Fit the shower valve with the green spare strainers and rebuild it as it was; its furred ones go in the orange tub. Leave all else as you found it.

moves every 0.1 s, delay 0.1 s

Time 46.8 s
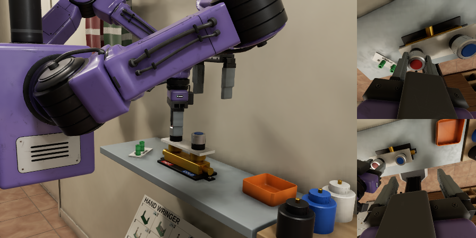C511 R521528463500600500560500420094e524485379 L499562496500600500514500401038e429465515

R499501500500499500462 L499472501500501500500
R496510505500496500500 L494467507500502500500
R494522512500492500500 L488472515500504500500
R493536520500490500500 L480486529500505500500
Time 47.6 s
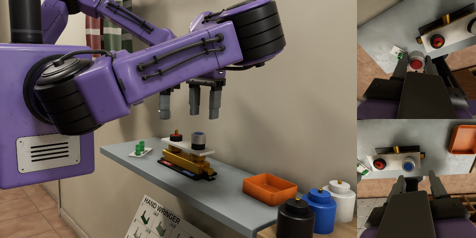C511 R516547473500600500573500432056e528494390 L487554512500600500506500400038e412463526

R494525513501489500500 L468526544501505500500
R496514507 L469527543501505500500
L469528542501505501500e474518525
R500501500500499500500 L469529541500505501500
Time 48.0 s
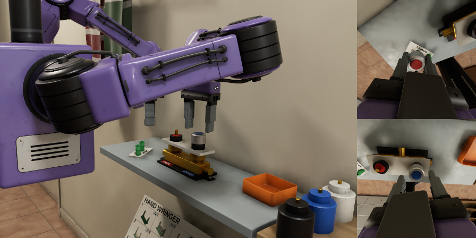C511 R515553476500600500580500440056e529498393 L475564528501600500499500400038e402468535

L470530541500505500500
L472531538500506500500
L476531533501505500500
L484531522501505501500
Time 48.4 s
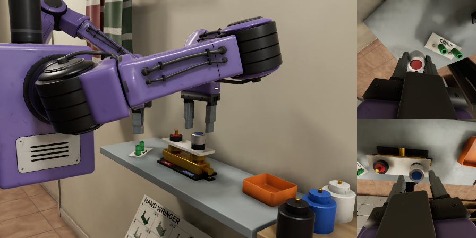C511 R515554476500600500580500440056e529498393 L464575541500600499492499400038e393475543

L492529512501505500500e501515511
L497523504e505512508
R500500500 L500516501
hold
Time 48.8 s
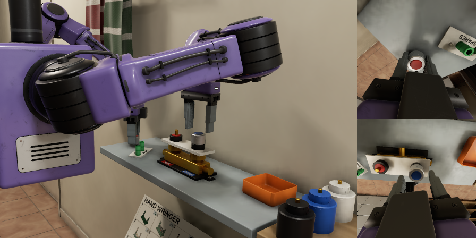C511 R515554476500600500580500440056e529498393 L462584544500600500488500401038e393480546

L500503500
hold
hold
hold
R500511500
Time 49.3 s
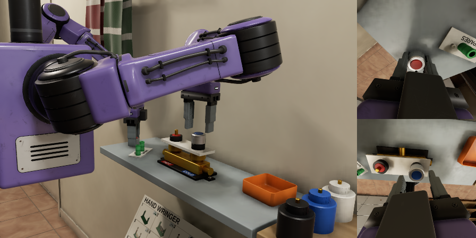C511 R515553476500600500580500440056e529498394 L462584544501600500488500401038e394480546

R500522499 L500500500500500501518
R500525499
R501518500e503512500 L500500500
R500509500 L500500500500500500500
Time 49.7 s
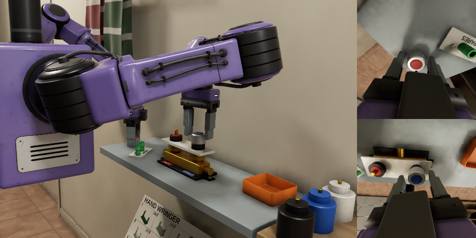C511 R515560476500600500580500440056e529501394 L462585544500600500488500401056e394480546

L499499500
L500496500
R500500500500500500460 L500491500
R500500500500500500460 L500483499
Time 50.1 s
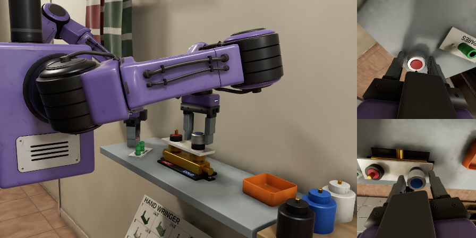C511 R515562476500600500580500440055e530503394 L462584544500600500488500401056e394479545

R500500500500500500460 L501476498
L507470490500502500500
R500499500 L514468480500504500500e503488490
R501496500 L523470468500506500500e515486488
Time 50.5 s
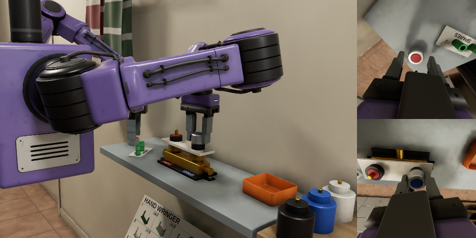C511 R515562476500600500580500440038e530503394 L463575542500600500487500401056e392475543

R501492499 L530474459500506500500e525486485
R501482500 L534478453500506500500e534485482
R500472498 L534481451500506500500e537487480
R496473491500497499500 L534483450499506500500e538489479
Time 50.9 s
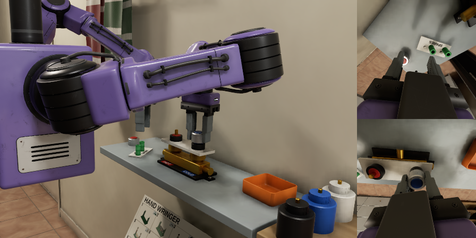C511 R515558476499600500580501440038e529500393 L474566529500600501479501402056e403470537

R493482482500494499500 L535485450499506500500e538491477
R489502471500492500500 L536486450499506500500e538494476
R486523463500492501500 L536486450500506499500e536496475
R485540461500492501500 L533488453500506499500
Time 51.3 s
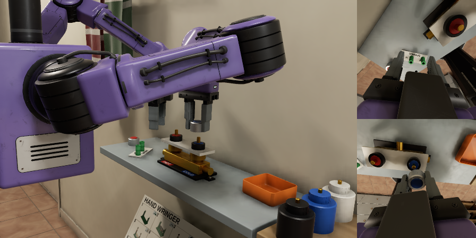C511 R512554469500600500584500446038e530500385 L487560511499600500472500404056e417467529

R486547464500492500500 L529490459499506499500
R489549474499492500500e504528478 L522493469499506500500
R493549484499492500500e503529489 L516495479499506500500
R496544492499491500500e503528494 L508497489
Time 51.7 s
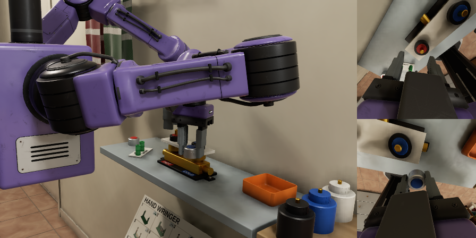C511 R509570457500600500589500454038e532510377 L498557498500600500465500406056e426467522

R498537497500492500500
R499525499501494500500
R500517500 L500500500
hold
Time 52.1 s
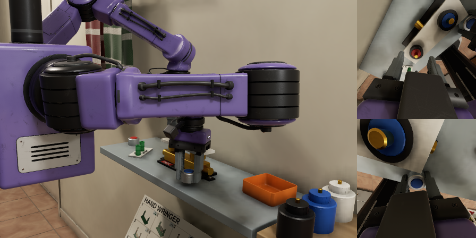C511 R508583456500600500593500463038e532516376 L499556496500600500463500407056e427468522

R500504500
hold
hold
L500508500
L500516500
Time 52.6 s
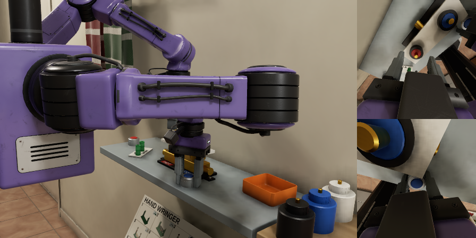C511 R508584456500600501593500463038e532516376 L499556496500600500463500407056e427468522

L499522500
L500522501
L500517500
L500512500
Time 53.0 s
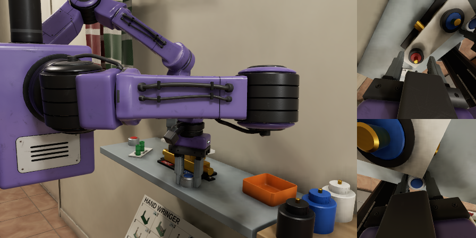C511 R508584456500600500593500463038e532516376 L499564496500600500463500407056e430470522

L500506500
R500501500500500500518
hold
hold
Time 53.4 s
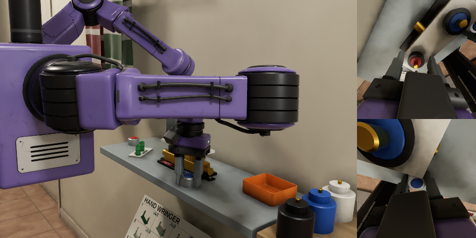C511 R508585456500600500593500463055e532516376 L499566496500600500463500407056e431470522

hold
L500499500500500499460
L500499500500500499460
L500500500500500500460
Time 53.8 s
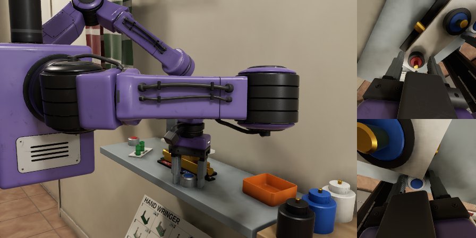C511 R508585456500600500593500463056e532516376 L500566496500600500463500407039e430470522

L500500500500500500490
R500499500 L500500500500500500490
R500497500 L500500500500500500490
R500494500
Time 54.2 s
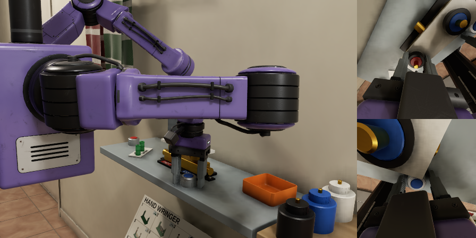C511 R508584456500600500593500463056e532516376 L500566496500600500463500407037e430470522

R500489500 L499497500
R500484500500502500500 L499492500e497499502
R500477501500508500500 L500484500e494497502
R500472502500514500500 L500476500e492494501
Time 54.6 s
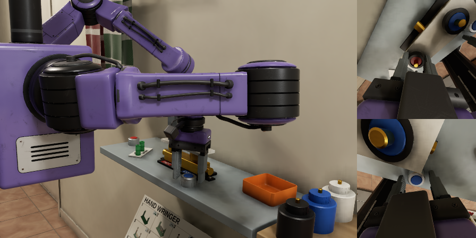C511 R508579456500600501592500460056e532513376 L499564496500600500463500407037e429470522

R502468507500519500500 L500467500e488490499
R504466512500520500500 L497462501e485488499
R507468519499521500500 L484474508e477489506
R509471524499521500500 L470494515e471492514
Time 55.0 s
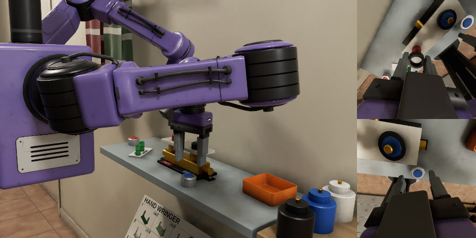C511 R509568459500600500579500439056e531505379 L498552497501600500463500407037e424466522

R510475529500521500500 L461517520e471498519
R511478531500521500500 L461530520e477503520
R511482529500521500500 L466540517e486507518
R510486526500521500500 L473546513e496510515
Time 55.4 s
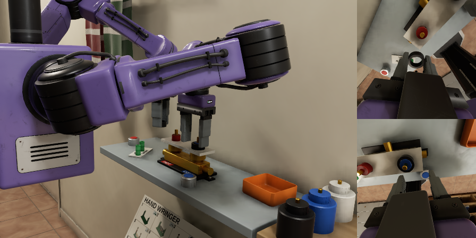C511 R513559470500600500561500420056e529498388 L484560503501600500463500407037e414466529

R508490520501520500500 L483549508e508513509
R506494515501519500500 L492548503e517514504
R504497508501513500500 L497542501e521514501
R502499503500507500500 L500534499e519512500
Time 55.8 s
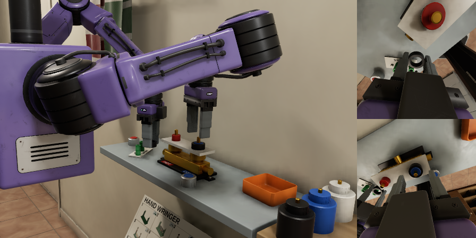C511 R515556476500600500541500409056e528495393 L480578505500600500463500407037e419471531

L500524500e514509500
L500516500e509506500
Le504503500
L500503500
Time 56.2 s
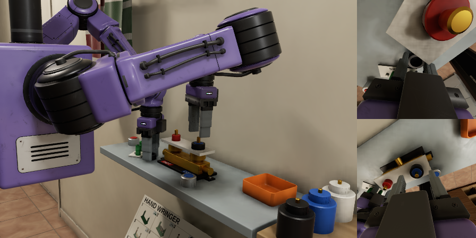C511 R515556476500600500539500408056e528495394 L480584505500600500463500407037e423474532

hold
hold
R500508500
R501516499
R501522499e504513500
